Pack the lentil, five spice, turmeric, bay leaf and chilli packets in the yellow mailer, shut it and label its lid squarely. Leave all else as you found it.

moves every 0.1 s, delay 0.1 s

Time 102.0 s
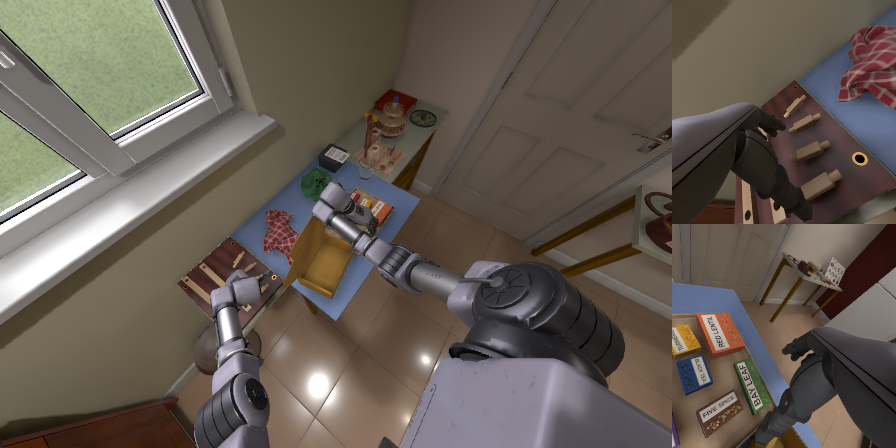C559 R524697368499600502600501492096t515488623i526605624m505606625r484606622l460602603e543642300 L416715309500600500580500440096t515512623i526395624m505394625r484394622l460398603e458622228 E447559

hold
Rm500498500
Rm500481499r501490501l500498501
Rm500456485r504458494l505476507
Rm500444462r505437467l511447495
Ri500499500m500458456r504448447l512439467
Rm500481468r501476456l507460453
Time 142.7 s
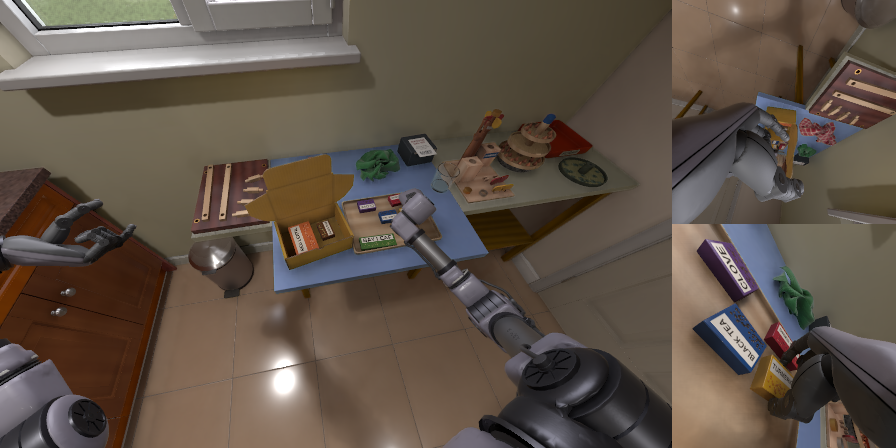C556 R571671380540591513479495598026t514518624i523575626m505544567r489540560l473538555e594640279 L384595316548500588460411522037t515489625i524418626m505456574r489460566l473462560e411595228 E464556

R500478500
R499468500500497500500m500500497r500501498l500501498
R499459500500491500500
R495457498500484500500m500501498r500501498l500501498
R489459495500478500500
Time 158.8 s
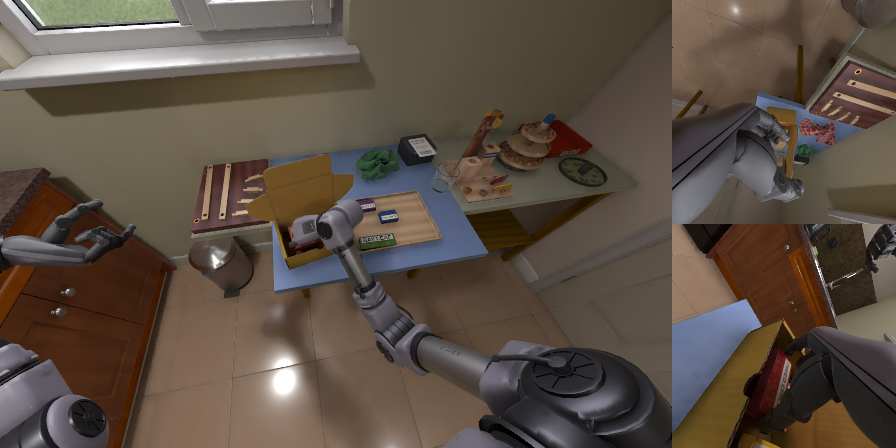C556 R474663342484590540404496471059t515497625i525596626m505545563r488542556l472540551e538647267 L384595316548500588460411522037t515489625i524418626m505456574r489460566l473462560e411595228 E464556

R500509500
R501504500
R500501500
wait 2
Rt502510501i499490501r500501500
Rt501504501i500496501
Rt500499500i500501500r500499500
Rr500499500
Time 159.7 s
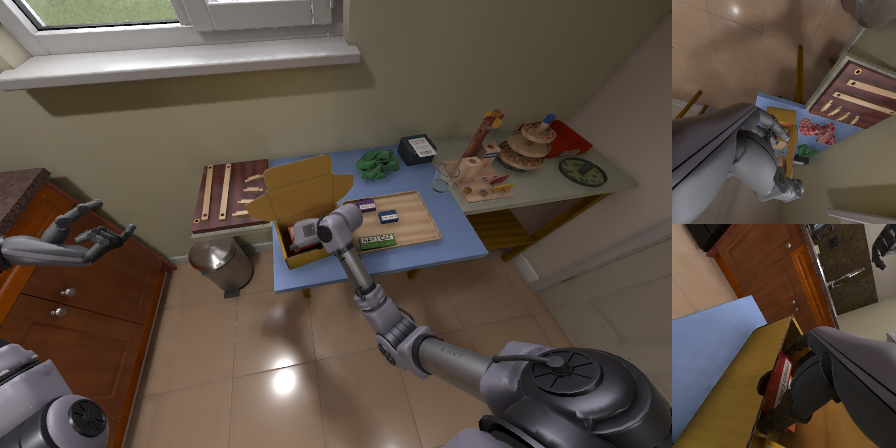C556 R475664342484590541404496471062t514495625i525598626m505545563r488542556l472540551e538648266 L384595316548500588460411522037t515489625i524418626m505456574r489460566l473462560e411595228 E464556

hold
Rt501500500i500501500
Rt501500500
hold
R500500500
R500497500
R500493500
R500480500
R501467500t499500500
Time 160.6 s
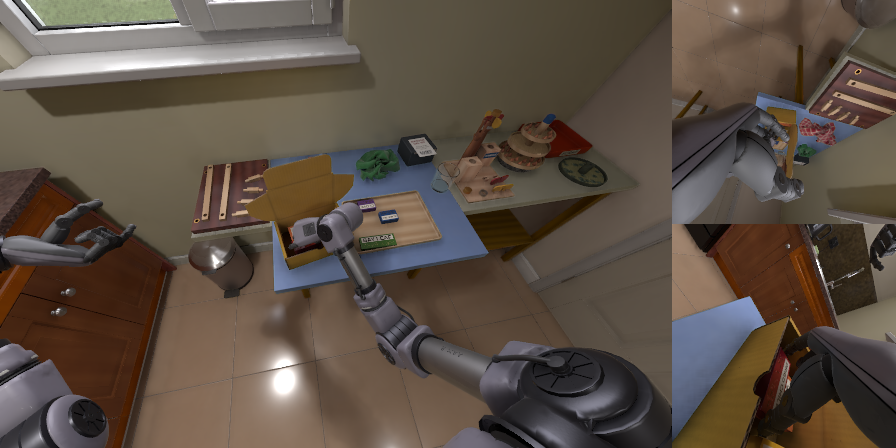C556 R475660342484590541404496471063t515494625i525600626m505545563r488542556l472540551e538647267 L384595316548500588460411522037t515489625i524418626m505456574r489460566l473462560e411595228 E464556

R507461501500504500500
R515463502499509500500
R524475502497516501500m500499503r500499503l500499502
R530488503496523502500t501499500i500501500m500499507r500499505l500499504
R534498503496527502500t501498500m500498507r500499505l500499505
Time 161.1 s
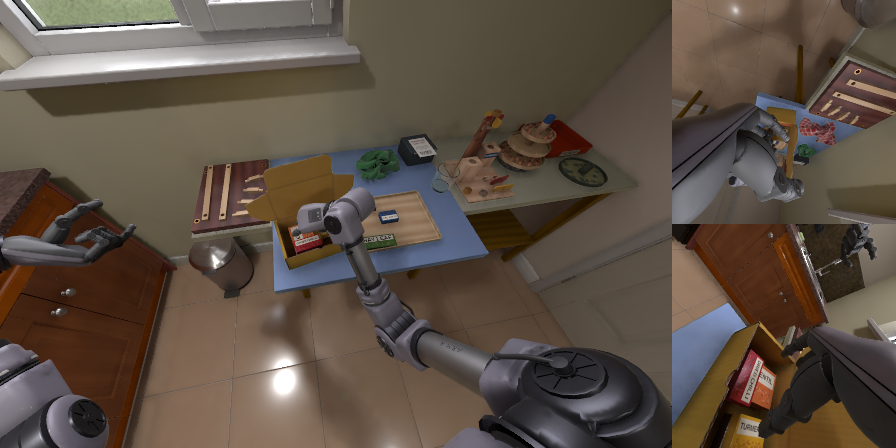C556 R484645343491591541400494493063t514494625i525600626m505544566r488541558l473539553e540647269 L384594316548500587460411522037t515489625i524418626m505456574r489460566l473462560e411595228 E464556

R536502503497528502500i500501500m500499507r500499506l500499505
R539504504497529502500t500499500i500501500m500500505r500500505l500499504
R538504504497528502500t500499500r500500504
R538504505496528502500m500501502
R539504505496529502500r500500501l500500501
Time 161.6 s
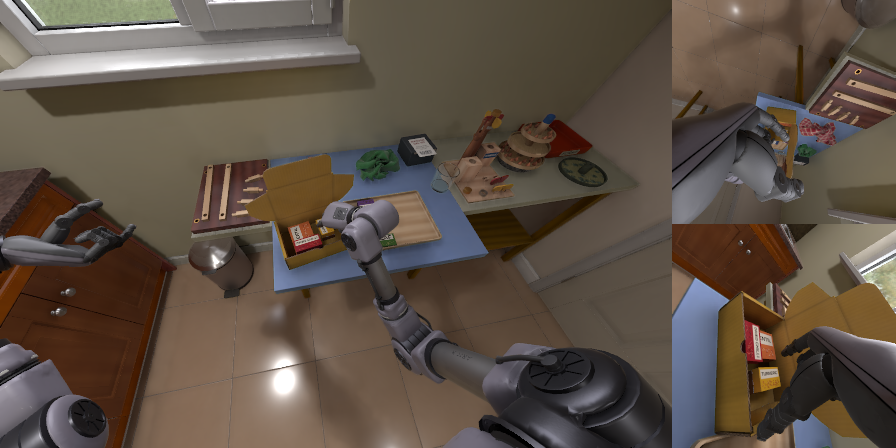C556 R504647345507594535410491542066t515492624i526602626m505543573r489540565l473538559e551651263 L384594316548500587460411522037t515489625i524418626m505456574r489460566l473462560e411595228 E464556

R539504505497529502500r500500501
R539504504497529502500
R539505504496529502500
R539505505496529502500
R536507505496528502500
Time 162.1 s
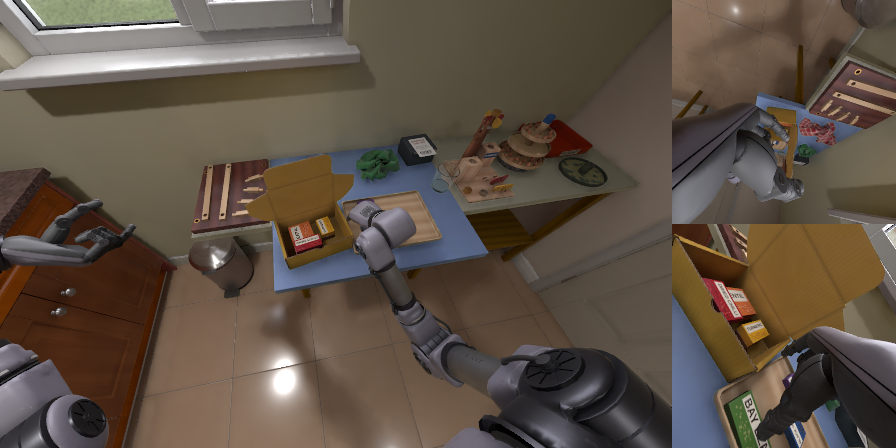C556 R525649347517596522444492582066t515492624i526601626m505544574r489540566l473538559e563653262 L384595316548500587460411522037t515489625i524418626m505456574r489460566l473462560e411595228 E464556

R532511504496528501500
R526517504496529501500
R519523503497528502500
R511523502497523502500
R505519501498518501500
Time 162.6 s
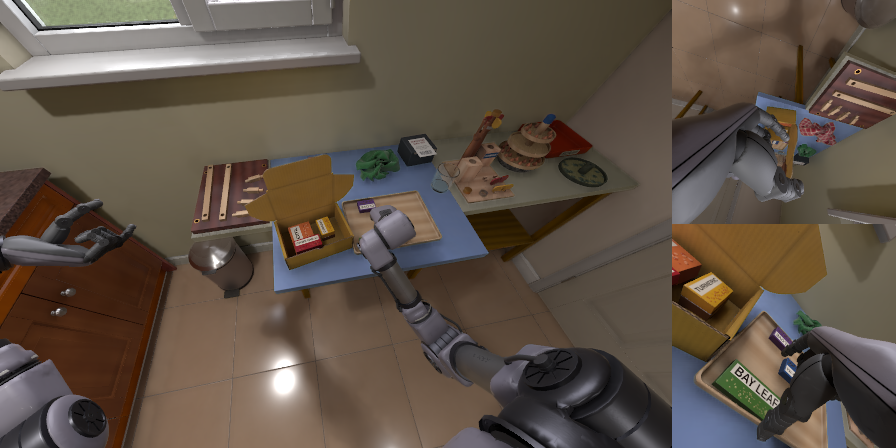C556 R537658348520598506489496599066t515492624i526601626m505544574r489540566l473538559e566653261 L384595316548500588460411522037t515489625i524418626m505456574r489460566l473462560e411595228 E464556

R502511501499510500500
hold
R500501500500501500500
hold
hold
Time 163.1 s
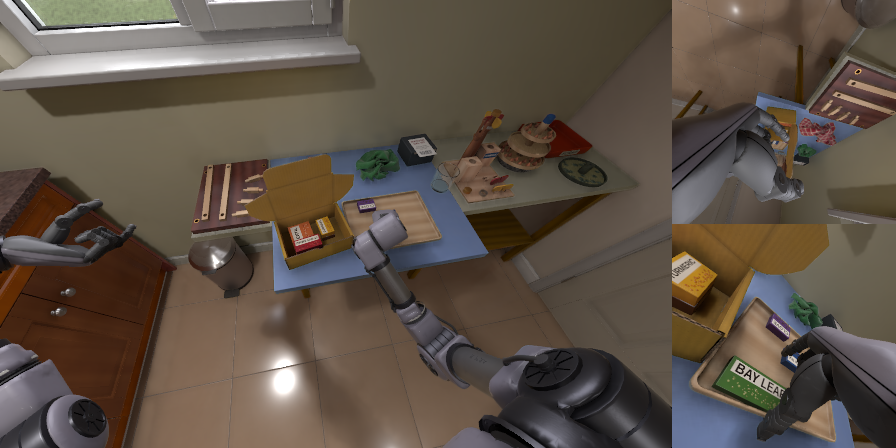C556 R538661348520598503498497600066t515492624i526601626m505544574r489540566l473538559e564653261 L384595316548500588460411522037t515489625i524418626m505456574r489460566l473462560e411595228 E464556

R500501500t500501500i500501500
Rt500505500i500497500
R500502500t500508500i499494500
R500503500t500510500i499492500
R500503499t500510500i499494499
